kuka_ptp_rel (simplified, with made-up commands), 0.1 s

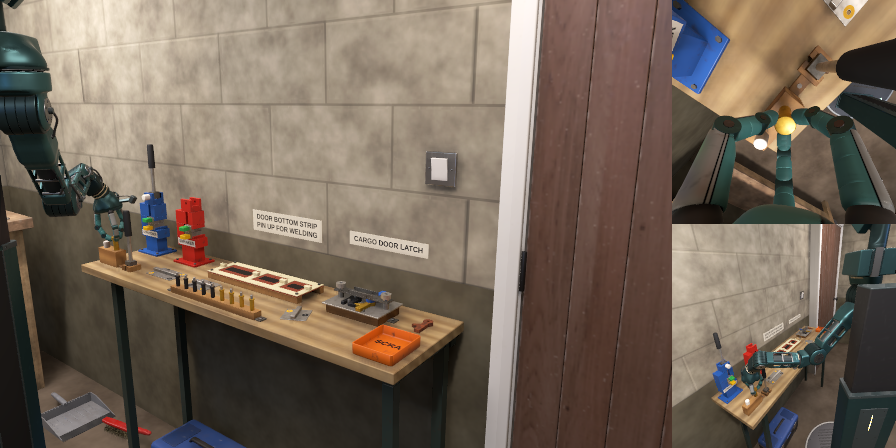R joints -107 37 69 -33 -75 -141, -7 541 104, 13 2 -99, -40 -91 -7, 19, tips 0 -16 152, 17 10 152, -15 9 152. Torso joints 762. Base. Camera 907 -1239 577, -8 97 -23, 100 8 -1

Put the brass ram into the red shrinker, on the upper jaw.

PTP_REL {A1 0.22, A2 1.77, A3 -0.21, A4 -0.35, A5 -1.80, A6 -0.35}
GRIP(4.2)
